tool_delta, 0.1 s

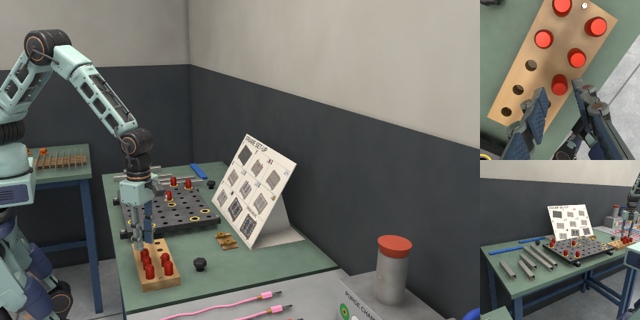R -272 560 1082, 0 100 0, -42 0 -91, 34. Base. Camera 1454, 0 29 96, 100 1 0

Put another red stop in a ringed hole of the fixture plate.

R500500507500500500500
